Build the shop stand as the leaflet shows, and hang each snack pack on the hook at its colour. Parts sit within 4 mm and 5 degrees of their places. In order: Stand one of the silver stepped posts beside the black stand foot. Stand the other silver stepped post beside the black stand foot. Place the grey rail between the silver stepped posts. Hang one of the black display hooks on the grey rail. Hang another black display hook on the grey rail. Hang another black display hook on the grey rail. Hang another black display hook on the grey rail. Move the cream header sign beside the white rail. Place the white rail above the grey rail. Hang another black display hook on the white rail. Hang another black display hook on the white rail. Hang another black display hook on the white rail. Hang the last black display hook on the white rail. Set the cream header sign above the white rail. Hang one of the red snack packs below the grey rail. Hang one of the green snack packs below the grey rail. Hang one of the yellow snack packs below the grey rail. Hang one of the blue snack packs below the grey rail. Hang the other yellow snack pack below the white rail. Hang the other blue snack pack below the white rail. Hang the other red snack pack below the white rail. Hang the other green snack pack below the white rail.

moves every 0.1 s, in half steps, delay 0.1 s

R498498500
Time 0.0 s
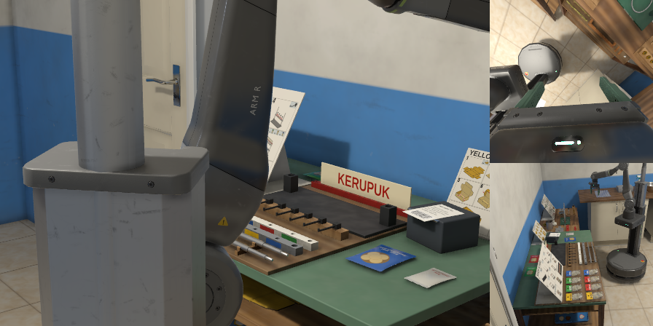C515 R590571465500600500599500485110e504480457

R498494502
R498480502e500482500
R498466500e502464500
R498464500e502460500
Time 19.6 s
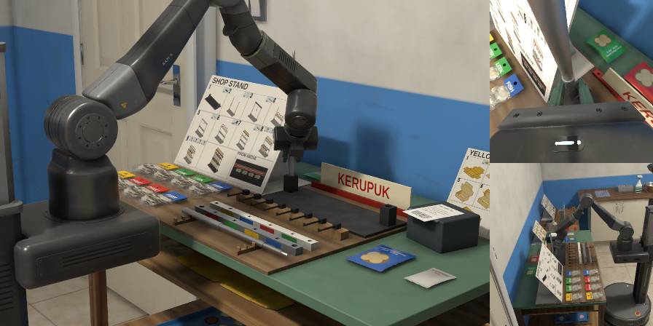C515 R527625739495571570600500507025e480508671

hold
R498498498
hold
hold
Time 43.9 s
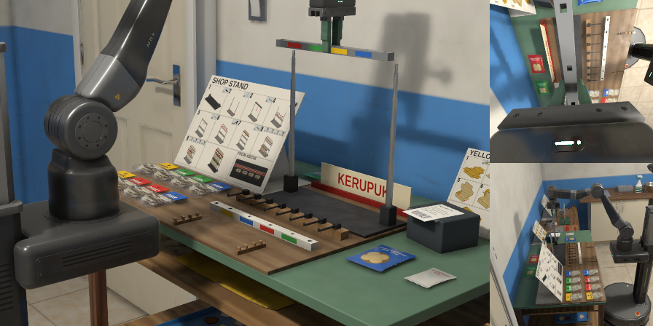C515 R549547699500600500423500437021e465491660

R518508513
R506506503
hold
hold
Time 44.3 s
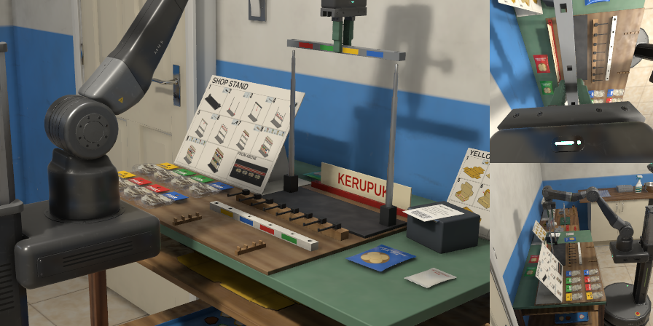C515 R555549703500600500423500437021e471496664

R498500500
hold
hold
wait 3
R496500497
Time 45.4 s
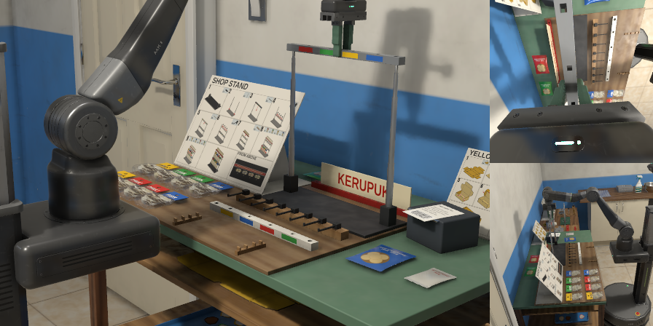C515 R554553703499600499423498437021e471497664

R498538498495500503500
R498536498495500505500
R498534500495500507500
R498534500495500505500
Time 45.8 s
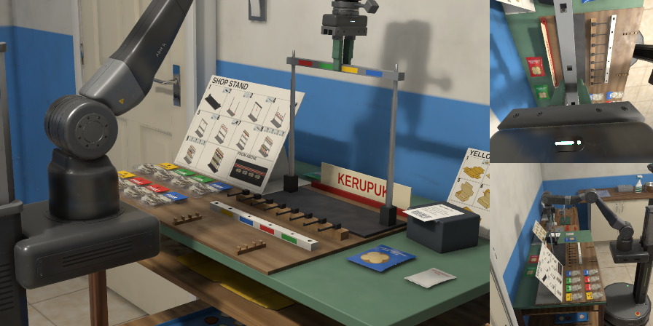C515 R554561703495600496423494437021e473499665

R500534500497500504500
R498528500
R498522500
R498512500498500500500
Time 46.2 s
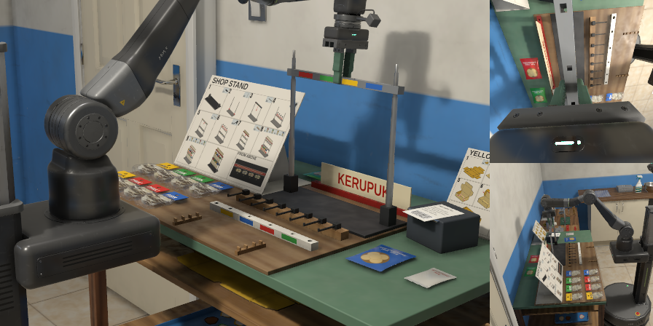C515 R555569703493600494423491437021e475502667

R498508500498500502500
R498504500497500504500
R498502498497500504500
R498504498
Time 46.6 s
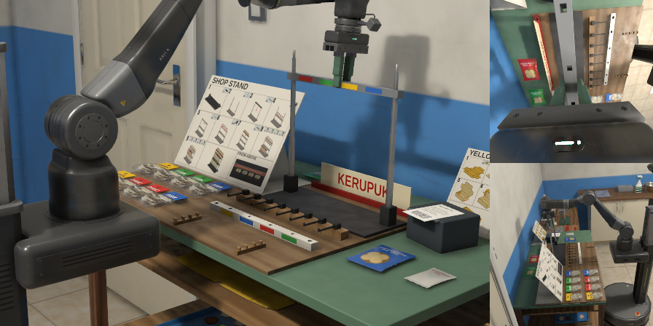C515 R555570703490599492423488437021e477503668

R498504498500500498500
R498504500503500496500
R496502499503500496500
hold
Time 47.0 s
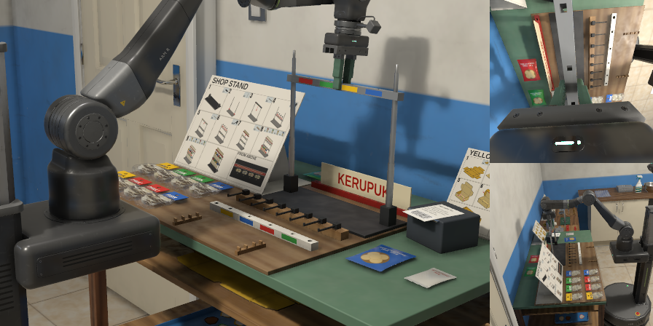C515 R555571703492599493423489437021e476503668

hold
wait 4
R498500498502500498500
R496502497505500497500
R496504497505500495500
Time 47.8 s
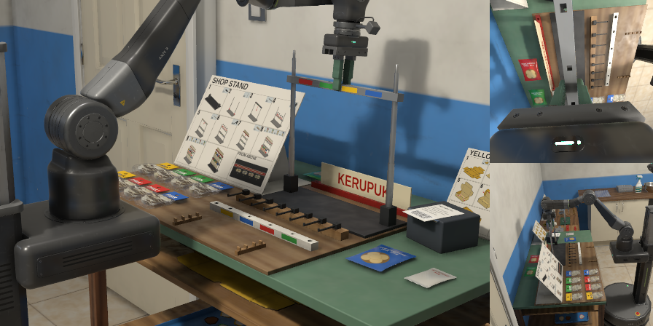C515 R555572703493600494423491437021e476502667

R496508497505500493500
R498520500505500493500
R498530500505500495500
R498546500
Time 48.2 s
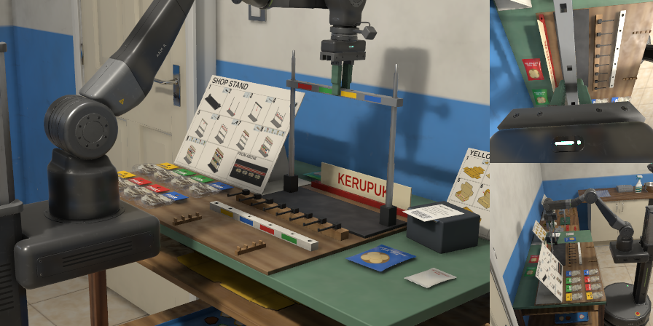C515 R554576703498600498423497437021e473499665

R496558497
R496562497
R498562498
R498562498
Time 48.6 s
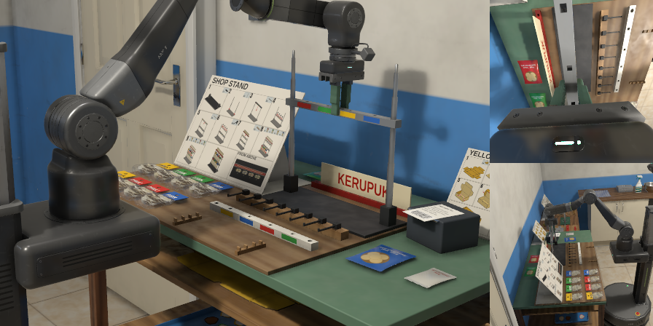C515 R554590703498600499423498437021e476502667

R498562500
R498560500
R496558499
R498542498498500502500
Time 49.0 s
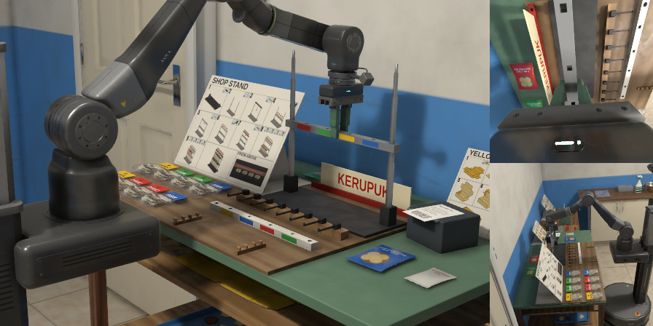C515 R554604703498600499423498437021e479506669

R498526498
R498512500497500504500
R496504499497500504500
R498502500
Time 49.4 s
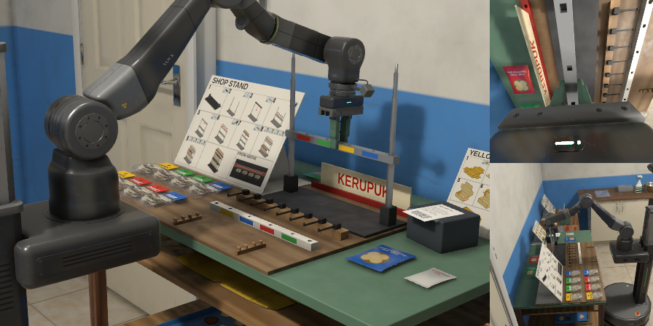C515 R554608703496600497423495437021e480508670

hold
hold
R498502498500500500513
hold
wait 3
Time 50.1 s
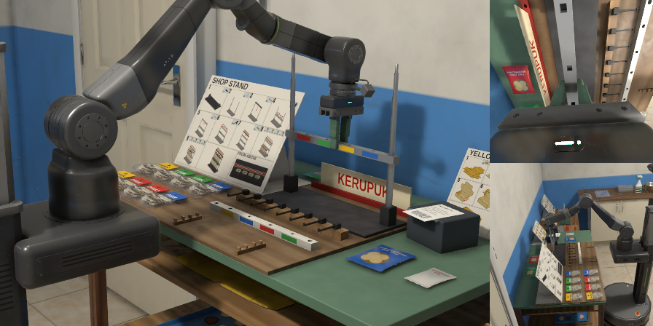C515 R554608703496600497423495437021e481509671

hold
hold
hold
R498488500
R498478500500500500494
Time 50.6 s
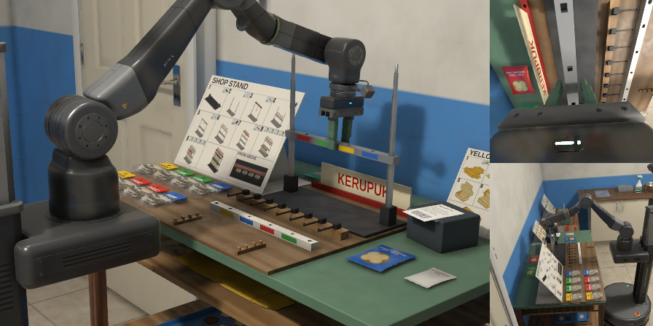C515 R554608703495600496423494437034e481509671

R496464497
R495454493500496500500
R488454482503490496500
R482464467503482494500
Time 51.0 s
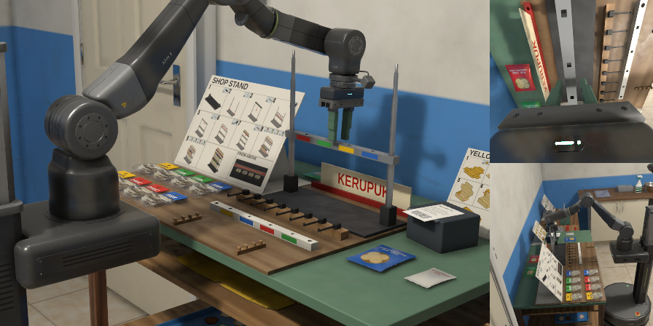C515 R554602702496600497424494436028e479506669

R474476454505474495500
R469486445505470493500
R468490441505466491500
R466490439505466491500
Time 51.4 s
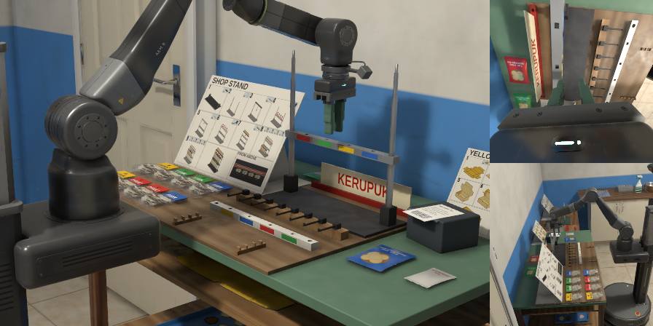C515 R548596692502600500439501421028e470494659

R466492439505466491500
R468492441505466491500
R466490441503466490500
R466490441504466488500
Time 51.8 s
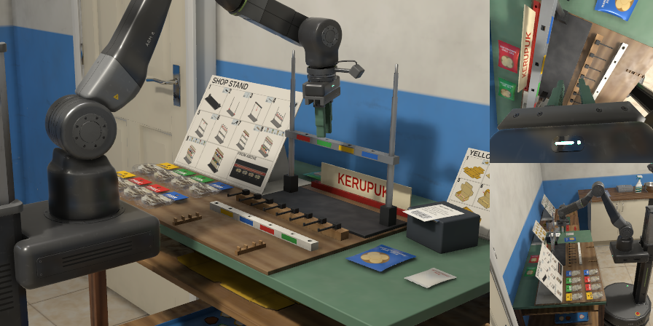C515 R542595680508600505459508409028e463487652

R466492439504466488500
R468492441502466488500
R471496448502466488500
R476506454502466486500
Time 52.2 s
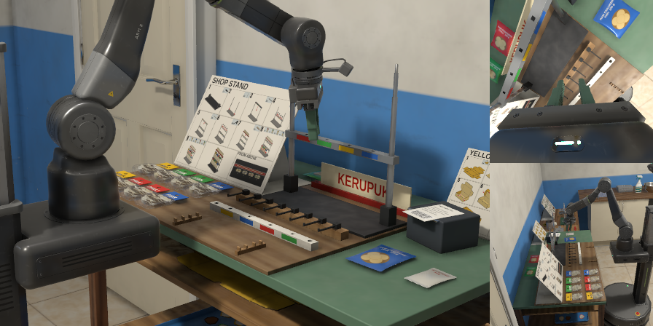C515 R535593667514598511485513402028e454480643

R488524468500468486500
R502540484500468488500
R512554500500468488500
R515562506500468486500
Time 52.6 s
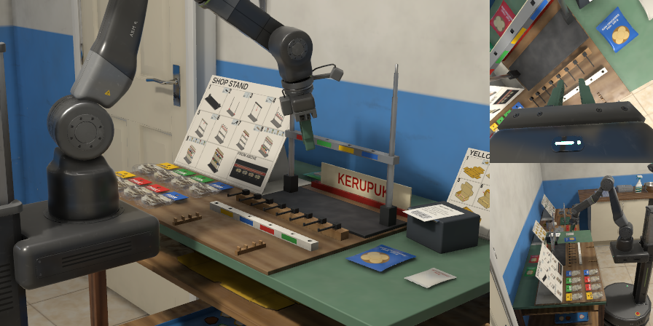C515 R534600660521596517515514402028e455480640

R515564508498470484500
R517562506498470484500
R515562506498468484500
R515562506498470484500
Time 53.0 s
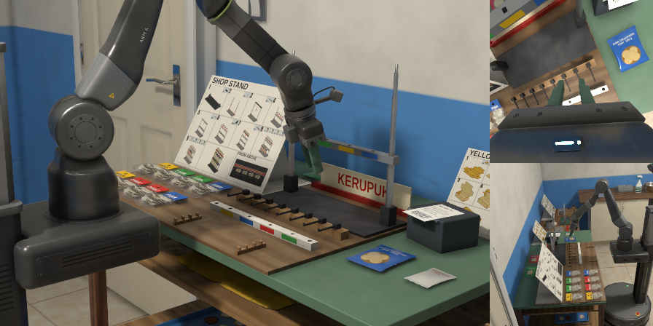C515 R537612662527594521536511407028e463484643

R515560506496472483500
R515560506496472483500
R511554506498478488500
R508544503499484492500
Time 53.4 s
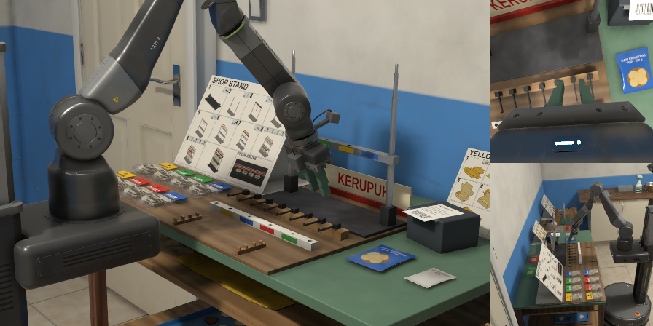C515 R541626663533591526557503418028e475492646

R502530502
R498516500500496498500
R498506500
R498500500
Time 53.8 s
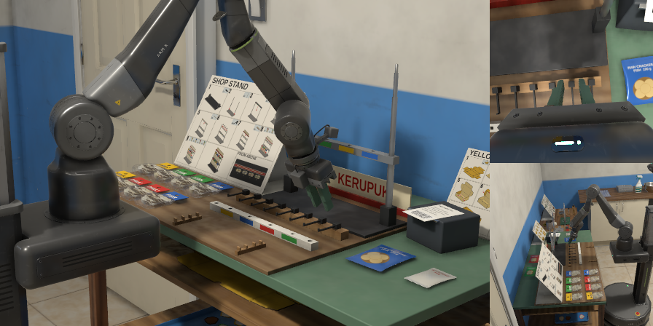C515 R542634664534590528563500422028e480497647

hold
hold
hold
hold
hold
R498498502
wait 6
R498506500
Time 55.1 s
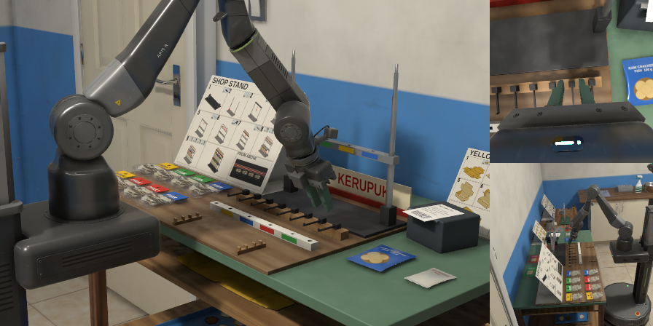C515 R542634664534590528563500423028e481497647

R498514502
R500526502
R500532502
R500526500
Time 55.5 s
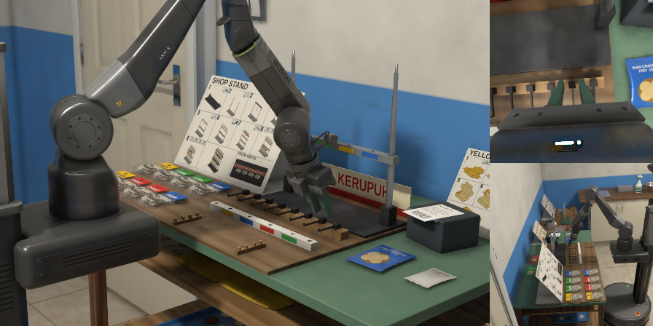C515 R542638664534590528563500423028e483499647

R498516498
hold
hold
hold
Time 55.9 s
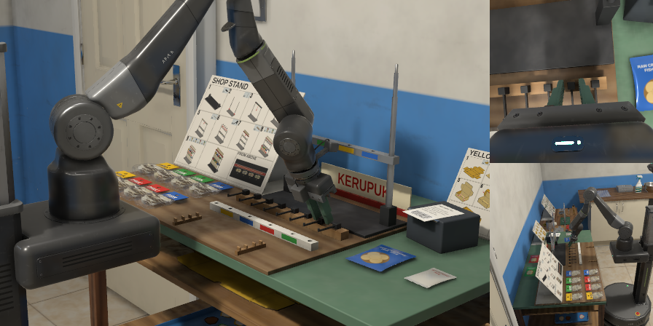C515 R543642664534590528563500423028e486502648

R498500502500500498472
hold
hold
hold
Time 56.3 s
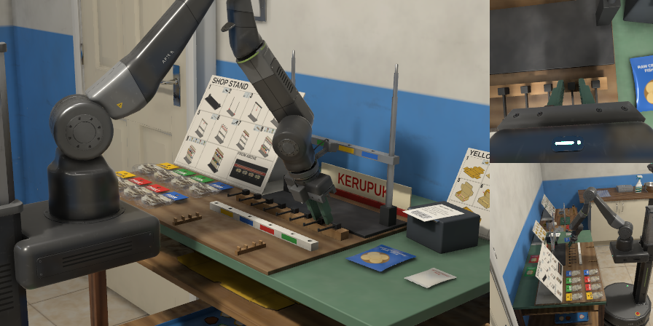C515 R543642664535589528563500423016e486502648

hold
hold
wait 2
R498490500
R496478499
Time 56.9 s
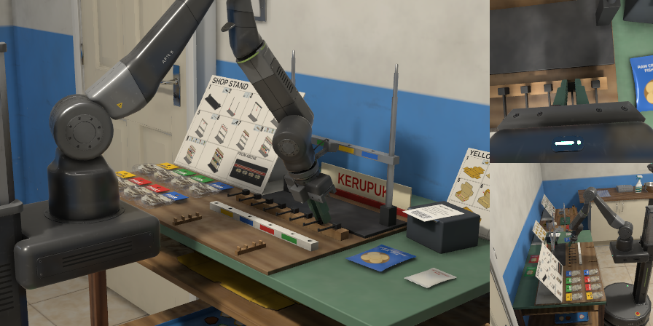C515 R543641664535589528563500423014e486502648

R496464501
R495452507
R489442523
R480438540
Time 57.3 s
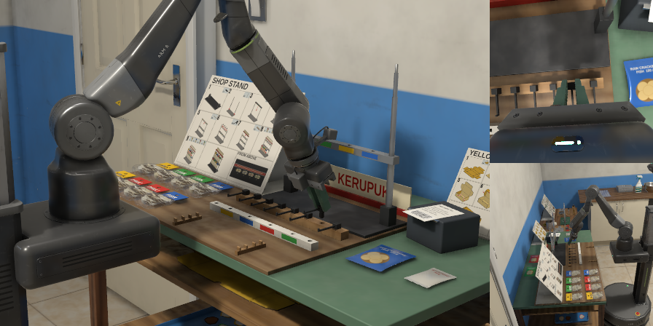C515 R542631666535589529563500423014e478496648

R474440557
R470440571
R467440576
R469440578
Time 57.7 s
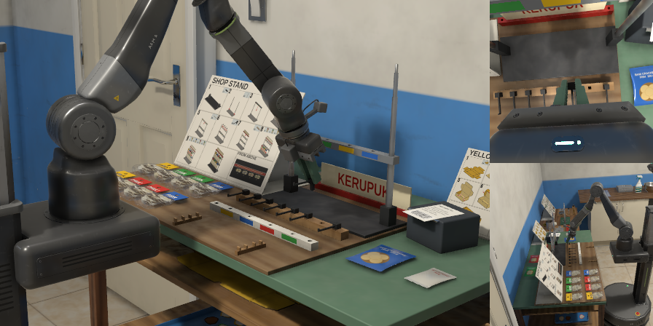C515 R536618681535589528563500423014e465488653

R479442580
R490446583
R500450587
R508450590
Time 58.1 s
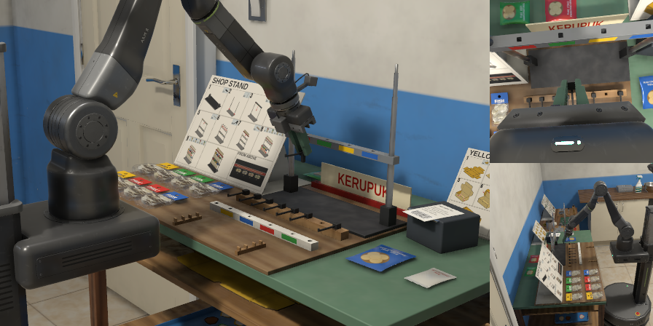C515 R533608697535589528563500422014e457485656

R512450590
R510452588
R509460582
R509470570
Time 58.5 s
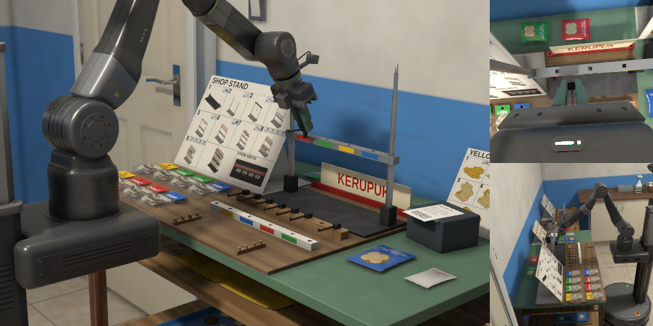C515 R536597717535589528563500422014e454486662

R505486549
R502500527
R501510510
R500510502
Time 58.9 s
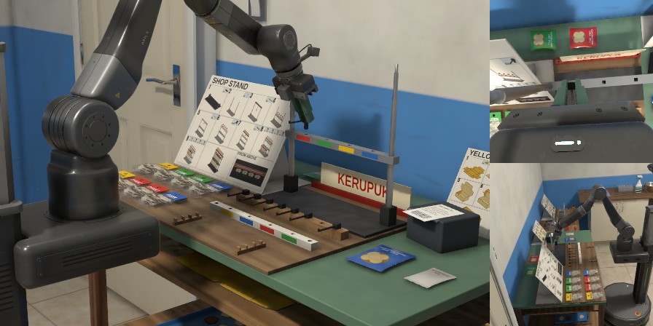C515 R537596726535589528563500422014e455489667

hold
hold
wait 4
R499500496
hold
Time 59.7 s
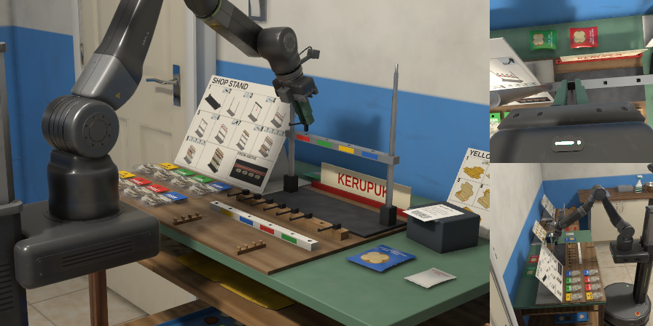C515 R537597726535589528563500422014e455489668

R500498498
hold
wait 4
R498500498
R499502496
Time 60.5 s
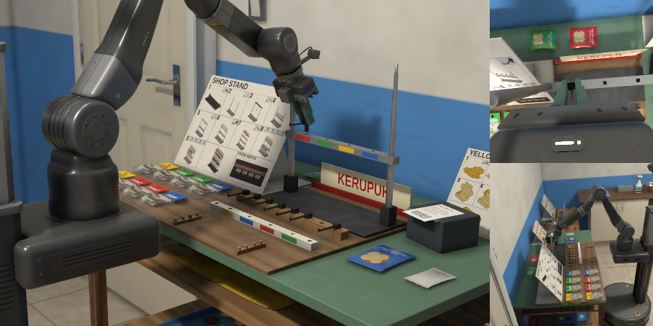C515 R537597726535589528563500422014e455489668

R499506496
R498510498502498500500
R498512498
R498510498500500500500
